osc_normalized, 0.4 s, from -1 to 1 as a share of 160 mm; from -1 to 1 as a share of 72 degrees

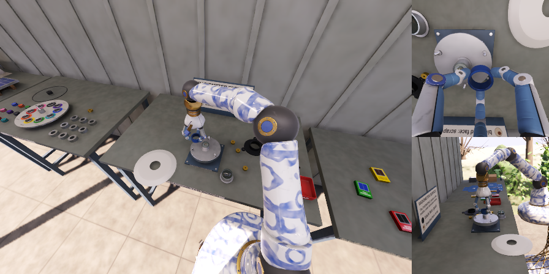R 467 358 135, -1 -1 -100, 49 87 -1, 42, tips 0 -29 146, 26 14 146, -24 14 146. Base. Head 17 48. Camera 15 174 672, 64 19 -74, 29 -96 0

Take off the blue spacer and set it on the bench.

[-0.009, 0.512, -0.291, 0.000, 0.000, 0.000, 0.62, 0.000, 0.000, 0.000, 0.000, 0.000, 0.000, 0.000, 0.000, 0.000, 0.000, 0.000, 0.000, 0.000, 0.000]
